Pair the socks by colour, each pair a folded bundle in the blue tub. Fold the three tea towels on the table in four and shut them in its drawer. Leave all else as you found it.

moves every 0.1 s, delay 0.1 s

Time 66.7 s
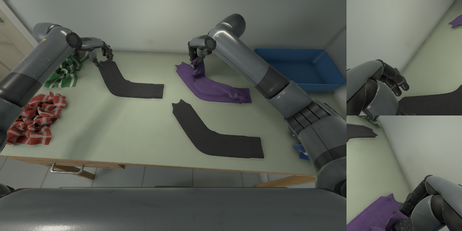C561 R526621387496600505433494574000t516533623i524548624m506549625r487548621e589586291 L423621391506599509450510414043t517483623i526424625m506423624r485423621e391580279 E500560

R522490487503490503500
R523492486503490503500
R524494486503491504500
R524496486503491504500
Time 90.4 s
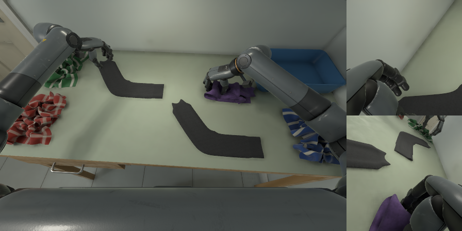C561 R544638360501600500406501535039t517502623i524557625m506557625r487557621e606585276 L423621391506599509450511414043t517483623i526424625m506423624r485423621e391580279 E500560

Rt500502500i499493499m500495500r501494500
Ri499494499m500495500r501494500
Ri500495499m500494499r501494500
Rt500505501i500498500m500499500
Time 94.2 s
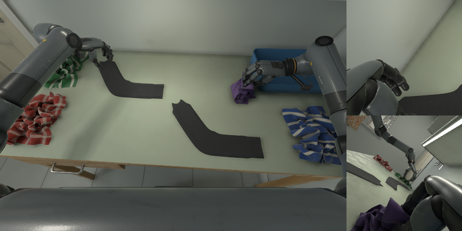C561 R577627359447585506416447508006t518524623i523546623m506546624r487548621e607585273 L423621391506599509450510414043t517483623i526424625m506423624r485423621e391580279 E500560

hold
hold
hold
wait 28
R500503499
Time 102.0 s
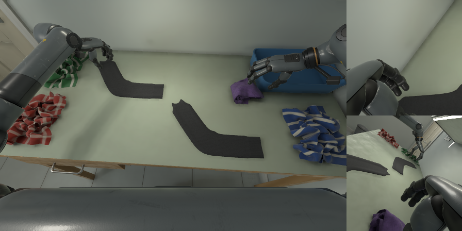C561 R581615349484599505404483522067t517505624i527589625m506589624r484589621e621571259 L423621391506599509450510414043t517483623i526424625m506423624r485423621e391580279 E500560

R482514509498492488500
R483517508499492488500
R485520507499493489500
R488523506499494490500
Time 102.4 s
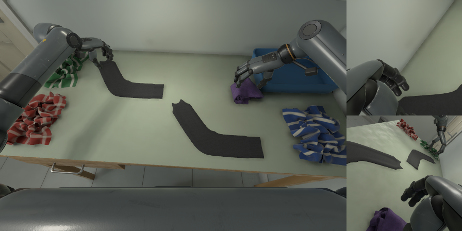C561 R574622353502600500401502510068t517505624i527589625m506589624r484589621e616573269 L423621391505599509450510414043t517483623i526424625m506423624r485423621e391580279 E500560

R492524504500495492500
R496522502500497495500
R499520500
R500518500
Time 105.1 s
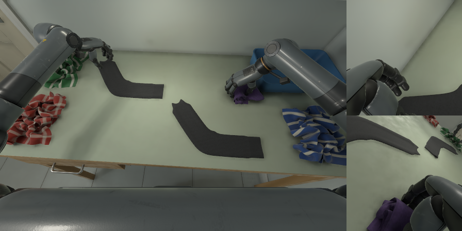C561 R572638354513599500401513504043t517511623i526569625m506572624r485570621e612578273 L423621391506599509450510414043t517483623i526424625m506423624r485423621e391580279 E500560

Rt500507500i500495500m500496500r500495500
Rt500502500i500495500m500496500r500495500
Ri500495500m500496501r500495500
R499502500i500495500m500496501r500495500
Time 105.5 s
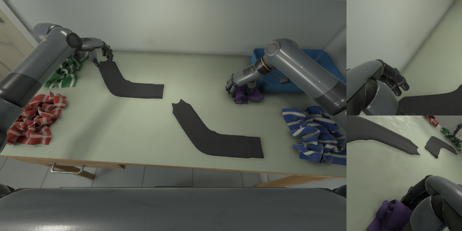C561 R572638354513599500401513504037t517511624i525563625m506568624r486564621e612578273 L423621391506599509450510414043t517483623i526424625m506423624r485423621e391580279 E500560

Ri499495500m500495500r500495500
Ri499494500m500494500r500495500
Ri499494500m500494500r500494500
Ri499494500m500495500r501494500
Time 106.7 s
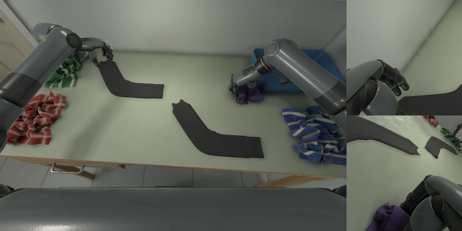C561 R572638354513599500401513504019t517514624i524548624m506549624r487548621e612578273 L423621391506599509450511414043t517483623i526424625m506423624r485423621e391580279 E500560

Rt503537491i499483493m500492496
R500502500500500501500t503533491m500491497
R499503500t503532491
Rt503533490
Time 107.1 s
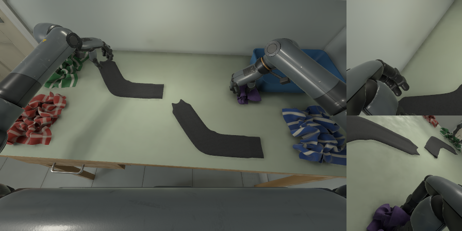C561 R572638355513599500401513504008t517521624i523545623m506546624r487548621e612578273 L423621391506599509450511414043t517483623i526424625m506423624r485423621e391580279 E500560

Rt503534489m500493496
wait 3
Rt503534489
hold
R499501499
R499497499500501503500
R498489498500502506500
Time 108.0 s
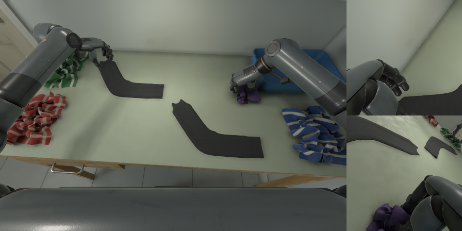C561 R572636354510599500401510505007t517522624i523546623m506547624r487548621e613578272 L423621391506599509450510414043t517483623i526424625m506423624r485423621e391580279 E500560

R497479496500503508500m500492496
R498473495500503509500e509491491
R499472496501503510500
R500474496501506510500
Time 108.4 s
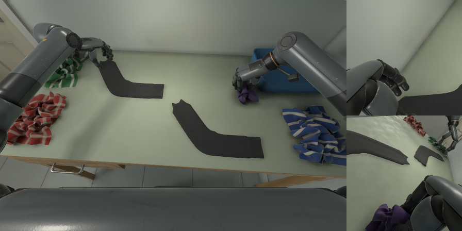C561 R570625353497600502401497511007t516524623i523546624m506548625r487548621e616575268 L423621391506599509450510414043t517483623i526424625m506423624r485423621e391580279 E500560

R501476495501509509500
R502478494502511508500 L501500500
R502478495503512508500 L500500500
R501479495503512508500
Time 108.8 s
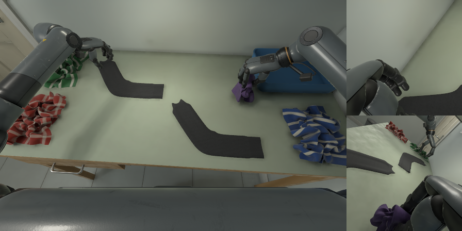C561 R571616351487599506404486525007t516524623i523547624m506548625r487548621e620572260 L423621391506599509450510414043t517483623i526424625m506423624r485423621e391580279 E500560

R502480495503512508500
R503480495503513509500
R503481494503513509500
R504483494502512508500e506492477
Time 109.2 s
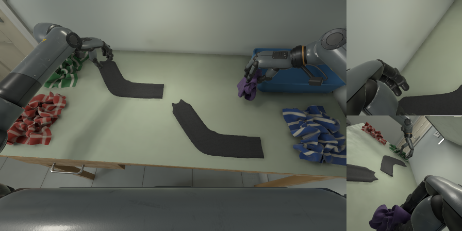C561 R571607349476596514413473542007t515524623i523547624m506548625r487548621e624570249 L423621391506599509450510414043t517483623i526424625m506423624r485423621e391580279 E500560

R505484494502512508500e505492476
R504487495502510507500
R503492497502507505500
R501496499501504502500
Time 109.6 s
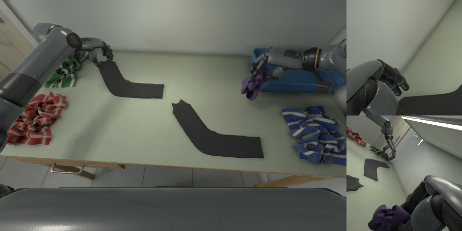C561 R573602347470593521424463553007t515525623i523547624m506548625r487548621e625568240 L423621391506599509450510414043t517483623i526424625m506423624r485423621e391580279 E500560

R500498500
R500500500500500500500
hold
hold
hold
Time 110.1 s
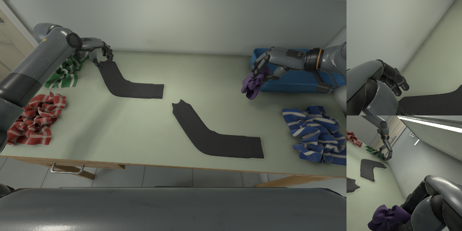C561 R573602347470593522424463554007t515525623i523547624m506549625r487548621e625567240 L423621391506599509450510414043t517483623i526424625m506423624r485423621e391580279 E500560

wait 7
R502498500501502501500
R505497501501505501500
R510496503501509501500
R515496504502513501500
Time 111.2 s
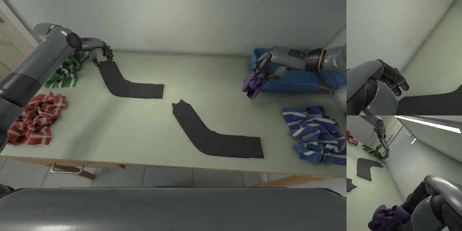C561 R575601348471592525429461559006t515525623i523547624m506549626r487548621e625567237 L423621391506599509450510414043t517483623i526424625m506423624r485423621e391580279 E500560

R518496505503515502500
R520496506503515502500e502489486
R522497508502515502500e502488489
R523497509502515502500
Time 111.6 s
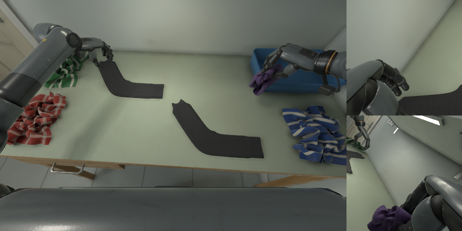C561 R584599351475590535445457572006t514525623i523547624m506549626r487548621e626562231 L423621391506599509450510414043t517483623i526424625m506423624r485423621e391580279 E500560

R525498509503515502500
R526498509503515501500
R527499510503515501500t506531490
R528500511503515502500
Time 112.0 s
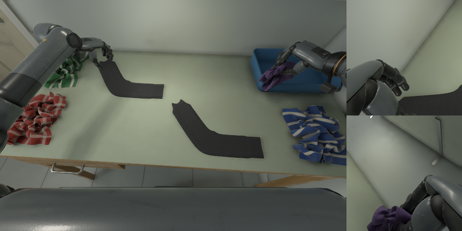C561 R597598356482588544465452581006t513525623i523547624m506549626r487548621e626559228 L423621391506599509450510414043t517483623i526424625m506423624r485423621e391580279 E500560

R529500512502515502500
R530500512502515501500
R534500514501516500500
R539502517500516500500
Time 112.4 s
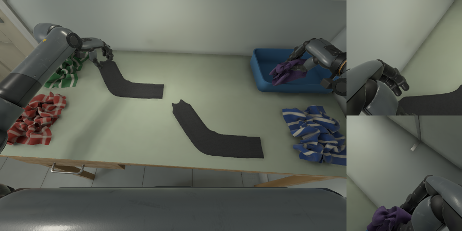C561 R612598362492587549485451586006t513525623i523547624m506549626r487549621e625566229 L423621391506599509450510414043t517483623i526424625m506423624r485423621e391580279 E500560

R543502520499515500500t507531490
R545503521499514500500
R544504520499515500500
R542505518499515499500
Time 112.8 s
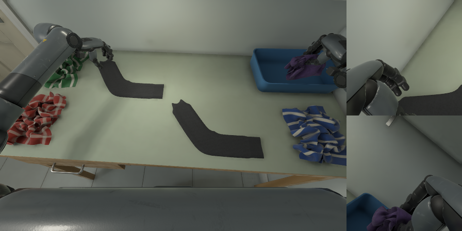C561 R631600370502588548504452588006t512525623i523547624m506549626r487549621e623574236 L423621391506599509450510414043t517483623i526424625m506423624r485423621e391580279 E500560

R535506515499514499500
R528508511498512500500
R522513508496508500500
R519518506495504500500
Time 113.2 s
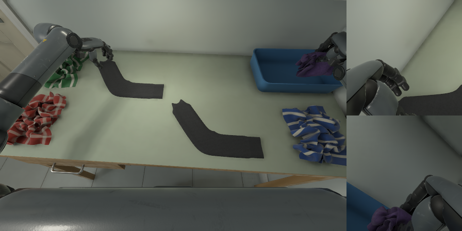C561 R642604374508590544517456588006t512525623i523547624m506549626r487549621e621579244 L423621391506599509450510414043t517483623i526424625m506423624r485423621e391580279 E500560

R516523504495502501500
R513526504495501501500
R510526504494501501500
R507524505494502501500
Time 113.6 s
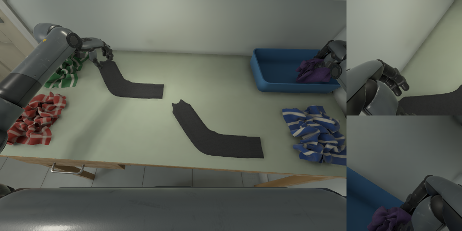C561 R649616376508594535519465591006t512525623i523547624m506549626r487549621e620579250 L423621391506599509450510414043t517483623i526424625m506423624r485423621e391580279 E500560

R504521506496501500500
R502518508497500500500
R502516510497500500500
R502516511497501501500
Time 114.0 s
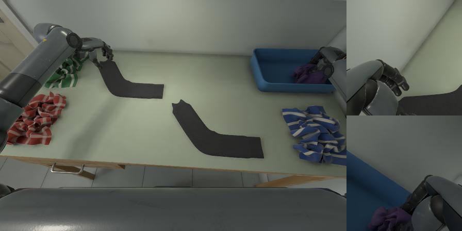C561 R650624379507595530520469593006t512525623i523546624m506549626r487549621e618580257 L423621391506599509450510414043t517483623i526424625m506423624r485423621e391580279 E500560

R501515513497501501500
R501513515497500500500
R501513516497500500500
R501511515497500501500
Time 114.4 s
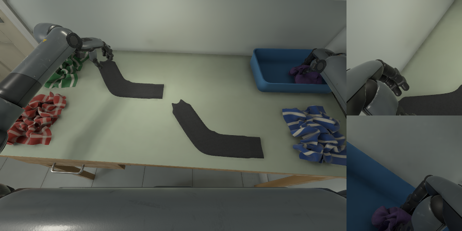C561 R650631386506597525521474594006t512525623i523546624m506549626r487549621e614581267 L423621391506599509450510414043t517483623i526424625m506423624r485423621e391580279 E500560

R500508512
R500504508499500500500
R500502503
hold
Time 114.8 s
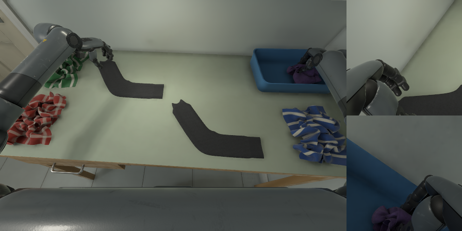C561 R650633389505597524520476595006t512525623i523546624m506549626r487549621e611580273 L423621391506599509450510414043t517483623i526424625m506423624r485423621e391580279 E500560

hold
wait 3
R501500500
hold
hold
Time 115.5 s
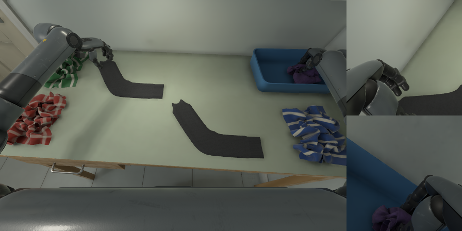C561 R651632389505597524521475595006t512525623i523546624m506549626r487549621e611580273 L423621391506599509450510414043t517483623i526424625m506423624r485423621e391580279 E500560

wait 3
Rt507527492i499490495m500494495r500503500
R500500501t505511498i501509501m500511500r499514501
R500500502t505493501i502524503m500524500r498525502
R500500503t504486501i503530501m500523500r498524500
R500500503t502483500i503526498m500517498
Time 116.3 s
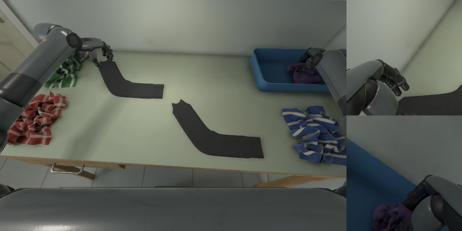C561 R651633390505597524521476595022t516525623i525562626m506565626r486567623e611580274 L423621391506599509450510414043t517483623i526424625m506423624r485423621e391580279 E500560

R500500502t501491500i501514499m500511499r499508498
R500500502t500498499i500504499r500505499
R500500502t500501500m500503500
Ri500499500
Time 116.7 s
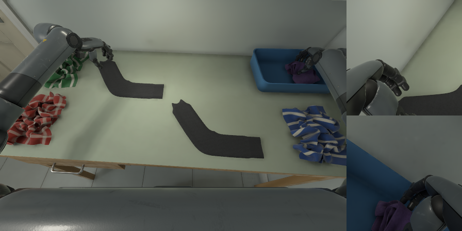C561 R651633391505597524521476595050t517513623i527580624m506580625r484580621e610580275 L423621391506599509450510414043t517483623i526424625m506423624r485423621e391580279 E500560

hold
hold
R500495500
R499489499
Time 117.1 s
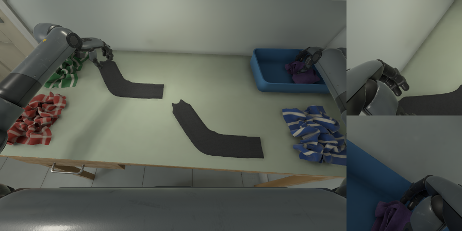C561 R651632391505597524521476595050t517513624i527580625m506580624r484580621e610580275 L423621391506599509450510414043t517483623i526424625m506423624r485423621e391580279 E500560

R498481498501500499500
R497476496502500499500
R495474494503498500500
R491475493503496500500
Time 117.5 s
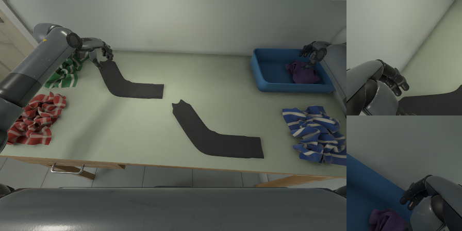C561 R649621389506596527519472594050t517514624i527580625m506580624r484580621e614578270 L423621391506599509450510414043t517483623i526424625m506423624r485423621e391580279 E500560

R485477489503494500500
R478479485503493500500
R469481481503492500500
R465483480503492500500
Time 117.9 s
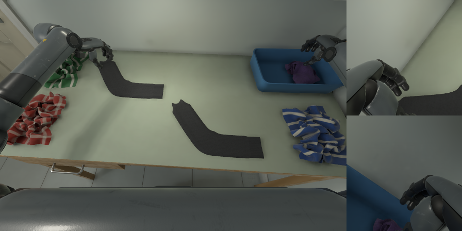C561 R640613384504595532510468594050t517514624i527580625m506580624r484580621e619577258 L423621391506599509450510414043t517483623i526424625m506423624r485423621e391580279 E500560

R471488484502494500500
R481493489501496500500
R490498495
R497500499
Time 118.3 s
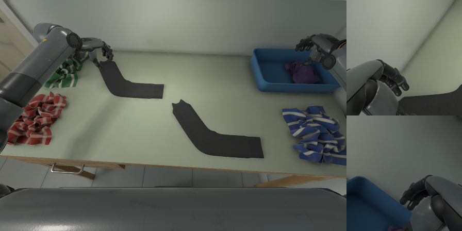C561 R631609379503594534504466594050t517514624i527580625m506580624r484580621e621576251 L423621391506599509450510414043t517483623i526424625m506423624r485423621e391580279 E500560

hold
hold
R494500497500498500500e503495497 L500500499500499500500t500503500i500497500m500497500r500497500
R485501495499495500500 L500500500500498500500
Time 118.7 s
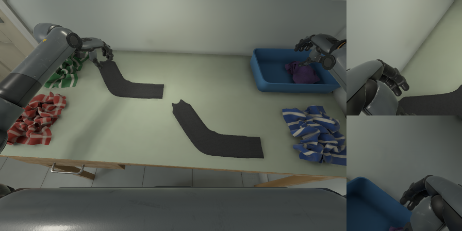C561 R630609379502594534503466594050t517514624i527580625m506580624r484580621e621576251 L423621391505599509450510414044t517484623i526423625m506423624r485422621e391580279 E500560

R472502491498491500500 L500500500500497500500i500497500
R460502487497487499500 L500499500500495500500
R454503485497486499500 L499500500500494500500
R453503486497485499500 L499500501500494500500
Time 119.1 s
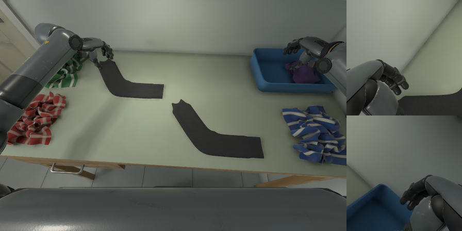C561 R614610374497595531487469594050t517514624i527580625m506580624r484580621e623573247 L423621391505599509456510411049t517486623i527420625m506420624r484420621e391581278 E500560

R454504487497485499500 L499500501500494500500
R454504488496485499500 L499500501500494501500
R453504488496485500500 L499500501500494501500
R453503489497486500500 L499500501500494500500
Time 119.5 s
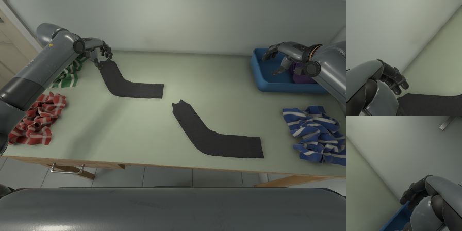C561 R591612368492597524463475589050t517514624i527580625m506580624r484580621e623571248 L422621391503599509465510407049t517486623i527420625m506420624r484420621e391582278 E500560

R453504491497486499500 L499500501500494500500
R453504493497485499500 L498500501500494500500
R453504494497485499500 L498500501500494500500
R453504494497486499500 L499500502500493500500
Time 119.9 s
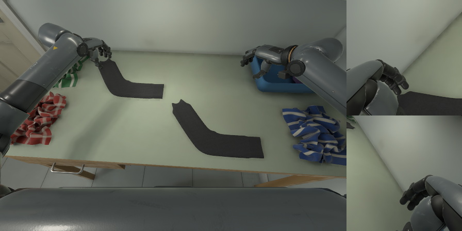C561 R573614365490598518446479582050t517514624i527580625m506580624r484580621e622573253 L422621392503599510473510404049t517486623i527420625m506420624r484420621e392583278 E500560

R451504495497486498500 L499500502499492500500
R449505495498485497500 L498500503499491500500
R448505496498485497500 L498501503499490500500
R447505496498486497500 L498502503499490500500
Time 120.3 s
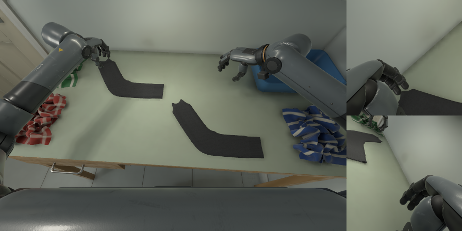C561 R550616363490599512429484568050t517514624i527580625m506580624r484580621e617577264 L421622393502600509486509401049t517486623i527420625m506420624r484420621e393584278 E500560

R446504496498486497500 L497502504499491501500
R446505496498486497500 L497502504498491501500
R447505497498486497500 L497502504498490500500
R448506497498486497500 L496502504499490500500
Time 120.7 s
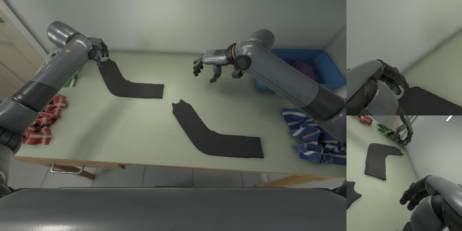C561 R527618361493600507415490552050t517514624i527580625m506580624r484580621e607582278 L420622395501600506501506400049t517486623i527420625m506420624r484420621e396585281 E500560

R451506497498485497500 L496503505499491500500
R453506497498485497500 L497503505499491500500
R456507498498486497500 L497503505499490500500
R459508499498486497500 L496504505499490500500
